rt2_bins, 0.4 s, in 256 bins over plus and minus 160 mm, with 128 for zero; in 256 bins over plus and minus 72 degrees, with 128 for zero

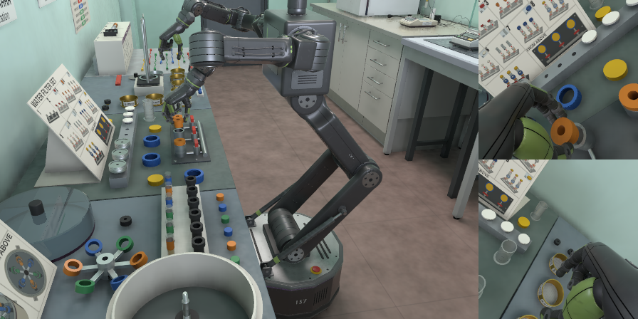R 441 -353 1015, 0 0 -100, 100 -1 0, 31, tips 15 15 124, 15 79 126, 6 44 74, -10 40 66, -21 39 59. L 435 -5 874, -1 1 -100, -100 1 1, 30, tips 15 -23 124, 24 -68 125, 6 -68 125, -10 -42 56, -22 -42 51. Base. Camera 456 1321 1409, -16 -87 -47, -98 18 1

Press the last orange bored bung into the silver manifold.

0 128 128 128 128 128 128 173 128 128 128 128 128 128 128 128 128 128 128 128 128 128 128 128 127 114 128 125 128 214 128 128 128 128 128 128 128 128 128 128 128 128 128 128 128 128 128 128
